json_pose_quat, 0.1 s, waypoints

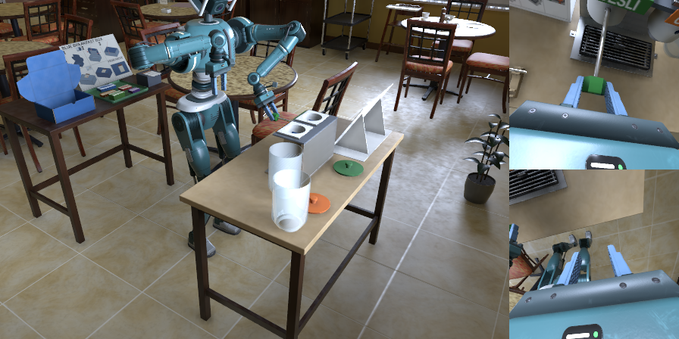R 329 -278 391, 0 1 -100, 4 -100 -1, 49. L 388 57 168, 61 2 -80, 5 -100 1, 39. Base. Camera 1453 -1542 1009, -51 69 -51, 80 60 1
{"right": {"position": [0.329, -0.278, 0.391], "rotation": [0.003, -1.000, -0.019, 0.000], "gripper": 0.049}, "left": {"position": [0.388, 0.057, 0.168], "rotation": [0.005, -0.947, -0.024, -0.320], "gripper": 0.039}, "base": [0.000, 0.000, 0.000]}

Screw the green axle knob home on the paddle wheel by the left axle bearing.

{"right": {"position": [0.330, -0.278, 0.391], "rotation": [0.000, -1.000, -0.024, -0.002]}, "left": {"position": [0.397, 0.058, 0.168], "rotation": [0.010, -0.946, -0.027, -0.322], "gripper": 0.029}}
